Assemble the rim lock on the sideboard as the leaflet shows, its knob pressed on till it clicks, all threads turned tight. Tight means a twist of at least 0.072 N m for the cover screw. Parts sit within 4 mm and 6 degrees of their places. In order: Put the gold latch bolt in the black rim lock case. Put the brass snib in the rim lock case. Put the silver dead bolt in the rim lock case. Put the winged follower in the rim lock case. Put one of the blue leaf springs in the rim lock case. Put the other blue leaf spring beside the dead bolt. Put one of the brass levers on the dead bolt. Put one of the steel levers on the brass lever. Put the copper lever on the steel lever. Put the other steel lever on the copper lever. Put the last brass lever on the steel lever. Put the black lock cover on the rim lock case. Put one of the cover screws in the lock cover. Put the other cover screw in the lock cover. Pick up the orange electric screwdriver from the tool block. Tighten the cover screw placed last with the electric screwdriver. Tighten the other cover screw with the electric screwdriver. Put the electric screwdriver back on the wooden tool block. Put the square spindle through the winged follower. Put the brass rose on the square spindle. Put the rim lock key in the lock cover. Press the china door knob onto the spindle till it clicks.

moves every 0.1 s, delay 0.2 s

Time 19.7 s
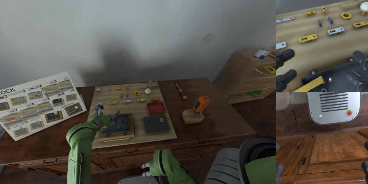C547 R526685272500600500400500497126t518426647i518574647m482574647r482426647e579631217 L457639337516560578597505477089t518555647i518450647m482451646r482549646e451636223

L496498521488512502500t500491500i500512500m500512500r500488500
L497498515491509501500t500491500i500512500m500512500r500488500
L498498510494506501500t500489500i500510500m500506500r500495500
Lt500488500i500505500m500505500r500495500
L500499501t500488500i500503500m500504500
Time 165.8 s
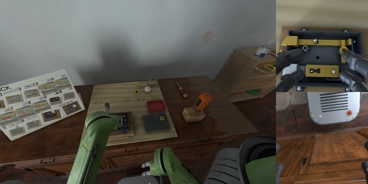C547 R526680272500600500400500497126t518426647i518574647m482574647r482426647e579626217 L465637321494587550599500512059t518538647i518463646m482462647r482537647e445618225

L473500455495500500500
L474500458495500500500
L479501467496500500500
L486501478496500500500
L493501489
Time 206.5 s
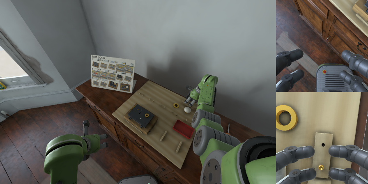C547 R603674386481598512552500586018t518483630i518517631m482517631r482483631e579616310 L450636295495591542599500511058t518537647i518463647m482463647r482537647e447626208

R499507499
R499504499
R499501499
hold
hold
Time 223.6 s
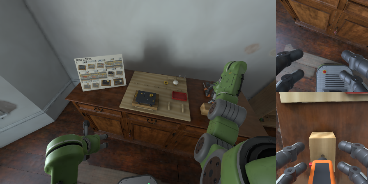C547 R632646370500600500523500597051t518467647i518533647m482533646r482467647e588593307 L450636295495591542599500511058t518537647i518463647m482463647r482537647e446626208

R515503495
R512503495500501499500
R507501497
hold
R499499499501500500500
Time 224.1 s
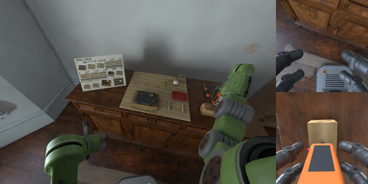C547 R641649367500600499523501597052t518466646i518534647m482534646r482466647e593592307 L450636295495591542599500511058t518537647i518463647m482463647r482537647e446626208

R498499498
hold
hold
hold
hold
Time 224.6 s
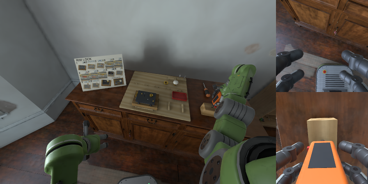C547 R642649367500600500524500597052t518466646i518534647m482534646r482466647e593592306 L450636295495591542599500511058t518537647i518463647m482463647r482537647e446626208

R498498499
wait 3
Rt500505500i500495500m500495500r500505500
hold
Rt500505500i500495500m500495500r500505500
Rt500505500i500495500m500495500r500505500
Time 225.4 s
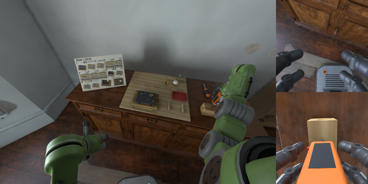C547 R641649367500600500524500597047t518469646i518532647m482532646r482468647e593592306 L450636295495591542599500511058t518537647i518463647m482463647r482537647e446626208

Rt500505500i500495500m500495500r500505500
Rt500505500i500495500m500501500r500505500
Rt500505499i500493498m500493498r500507498
Rt500518493i500473490m500472490r500526490
Rt500530486i500456477m500455478r500541479
Rt500534483i500451472m500451472r500547473
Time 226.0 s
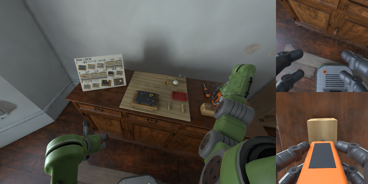C547 R641649367500600500524500597037t518475647i518527647m482528646r482474646e593592306 L450636295495591542599500511058t518537647i518463647m482463647r482537647e446626208

Ri500453473r500547473
Rt499528488i500460480m500459479r500542479
Rt499522491i500467485m500465485r500535484
hold
Rm500465484
hold
hold
R499497498
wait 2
R498491498
R498484498
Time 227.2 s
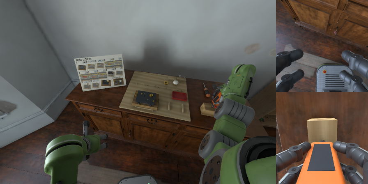C547 R641649367500600500524500597032t519477646i518524646m482526646r482475646e593592306 L449636295495591542599500511058t518537647i518463647m482463647r482537647e446626207

R498476498
R498469498t499525489i500464483m500462482r500538482
R499462499t499528487i500460479m500458478r500542478
R497460500t500531485i500456476m500454475r500546475
R487466504t500532484i500455474m500453473r500547473e496484506
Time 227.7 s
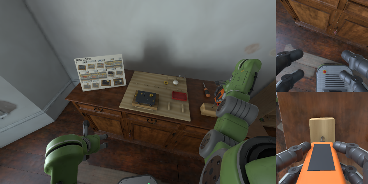C547 R641639366500600500524500597032t519477646i518524646m482526646r482475646e593588306 L449636295495591542599500511058t518537647i518463647m482463647r482537647e446626207

R474473510
R460484516r500547472
R450492521
R445497523
R445497523499499500500
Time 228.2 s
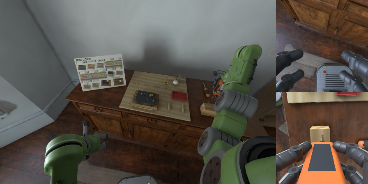C547 R629626372500600500524500597031t519477645i518524646m482526646r482475646e589581309 L449636295495591542599500511058t518537647i518463647m482463647r482537647e446626208

R445497522
R445497520e474498511
R444498518e473498509
R443498515e473500508
R442498512e473502507
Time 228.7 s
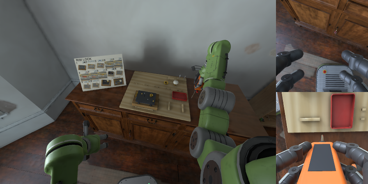C547 R602626384501600499523501597031t519477645i518524646m482526646r482475646e575583314 L450636295495591542599500511058t518537647i518463647m482463647r482537647e446626207

R442496509e473502505
R441497504e472503501
R441498499
R441498494500500501500
R442498489
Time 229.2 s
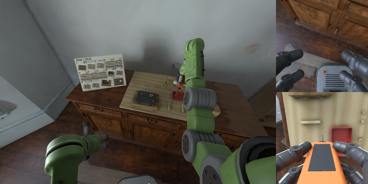C547 R572626390501600499523500597031t519477645i518524646m482526646r482475646e561584317 L450636295495591542599500511058t518537647i518463647m482463647r482537647e447626207

R443498486
R444498484
R447499484e476501489
R452499485e478500491
R465502489t499531485i501455474m501453472r501547472e484502495
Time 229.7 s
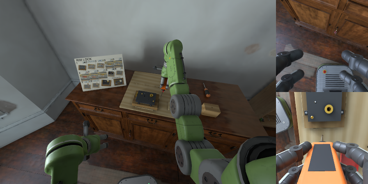C547 R546626385500600500523500597031t519478645i518524646m482526646r482475646e547588312 L450636295495591542599500511058t518537647i518463647m482463647r482537647e447626207

R478505493e490503497
R490503496e496501499
Re499499500
hold
hold
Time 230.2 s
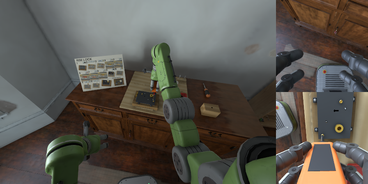C547 R530628381500600499523501597031t519477645i518524646m482526646r482475646e540590308 L450637295495591542599500511058t518537647i518463647m482463647r482537647e447626207

hold
Ri501455474m501453472r501547472
R501499499i501455474m501453472r501547472
Ri501455474m501453472r501547472
Ri501455474m501453472r501547472
Ri501455474m501453472r501547472
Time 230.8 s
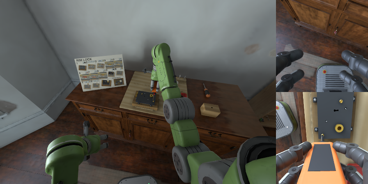C547 R530628381500600499523501597031t519477645i518524646m482526646r482475646e540590309 L450637295495591542599500511058t518537647i518463647m482463647r482537647e447626207

Ri501455474m501453472r501547472
Ri501455474m501453472r501547472
R500500498i502455474m501453472r501547472
R501502498i502455474m502453472r501547472
R502503498i502455474m502453472r502547472
R502502498i502455474m502453472r502547472
R501502498i502455474m502453472r502547472
R501502498i502455474m502453472r502547472
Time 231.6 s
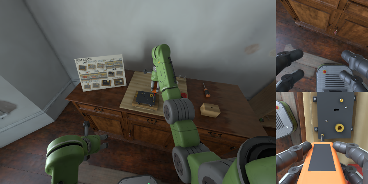C547 R530630381500600499523501597031t519477645i518524646m482526646r482475646e540591308 L450637295495591542599500511058t518537647i518463647m482463647r482537647e447626207

R500502498i502455474m502453472r502547472
R500502498i502455474m502453472r502547472
R500503499i502455474m502453472r502547472
R500505499i502455474m502453472r502547472
R500506499i502455474m502453472r502547472
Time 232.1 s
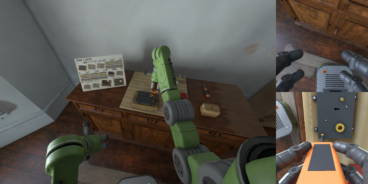C547 R531631380500600499523501597031t519477645i518524646m482526646r482475646e540593308 L450637295495591542599500511058t518537647i518463647m482463647r482537647e447626207

Ri502455474m502453472r502547472
Ri502455474m502453473r502547473
R501506499t498531485i502455474m502453473r502547473
Ri502455474m502453473r502547473
R501506498t499531485i502455474m502453473r502547473
